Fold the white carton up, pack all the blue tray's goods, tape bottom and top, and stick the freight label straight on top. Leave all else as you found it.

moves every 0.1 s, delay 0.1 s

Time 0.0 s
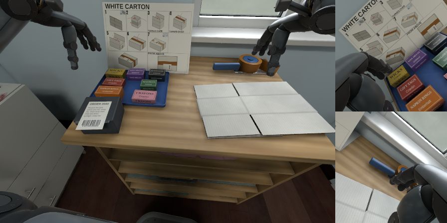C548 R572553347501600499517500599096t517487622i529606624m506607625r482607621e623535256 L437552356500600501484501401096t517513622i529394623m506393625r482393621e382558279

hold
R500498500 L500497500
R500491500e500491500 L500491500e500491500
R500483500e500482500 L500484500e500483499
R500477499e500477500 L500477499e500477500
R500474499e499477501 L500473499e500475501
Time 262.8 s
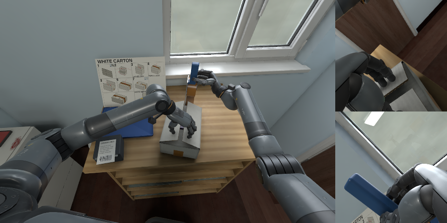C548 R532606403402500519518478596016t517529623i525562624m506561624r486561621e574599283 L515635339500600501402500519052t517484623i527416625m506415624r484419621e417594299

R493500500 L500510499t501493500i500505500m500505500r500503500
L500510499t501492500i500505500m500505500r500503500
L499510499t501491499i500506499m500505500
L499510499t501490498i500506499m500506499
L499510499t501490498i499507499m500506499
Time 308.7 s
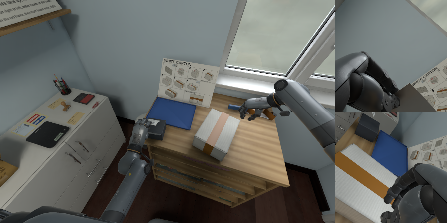C548 R602641365505600496417507556013t517532623i525562625m506561624r486562621e611582269 L476646360519542588490591459000t517460623i524448625m506448625r487453620e444624225

L505499501
L512498502500502500500
L524498502500503499500
L533497503500504500500
L539496505500505500500
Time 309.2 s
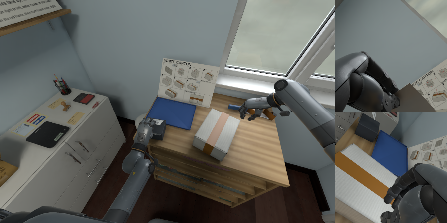C548 R602641365505600496417507556013t517532623i525562625m506561624r486562621e611582269 L485645361523542588489591459000t517460623i524448625m506448625r487453620e447624227

L541497505500506500500e507502514
L541496505500506500500e503502515
L541497504500506500500e503503516
L541496504500506500500e505503517
L541496504500505500500e505502518
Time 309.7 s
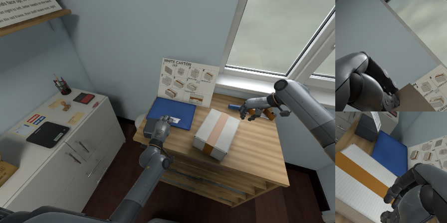C548 R602641365505600496417507556013t517532623i525562625m506561624r486562621e611582269 L508643363532542585485591461000t517460623i524448625m506448625r487453620e451626235

L541497504499505500500t502489496m500505498e506501520
L541496504499506500500e506500521
L541496505500506500500e507500523
L541496505500506500500e507499525
L541497504500506500500e507498526
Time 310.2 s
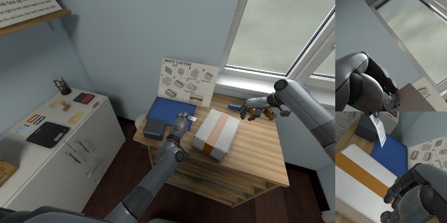C548 R602641365505600496417507556013t517532623i525562625m506561624r486562621e611582269 L534641366541542581481591463000t517460623i524448625m506448625r487453620e455626248

L540497504500506500500e507497528
L541496504500506500500e508495530
L541496505500505500500e509493532
L538499505499505500500e508491534
L534502506499505500500e508488536
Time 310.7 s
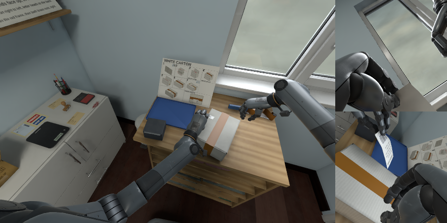C548 R602641365505600496417507556013t517532623i525562625m506561624r486562621e611582269 L554640369548542577478591464000t517460623i524448625m506448625r487453620e459623265

L525508508e508486534
L515513509500502501500e507486530
L508512507e506489522
L504508505500500500500e505492514
L501504502
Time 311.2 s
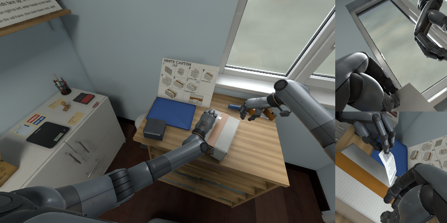C548 R602642365505600496417507556013t517532623i525562625m506561624r486562621e611582268 L562645372551542575477591465000t517460623i524448625m506448625r487453620e463616279

hold
hold
hold
L500503500
L500506499
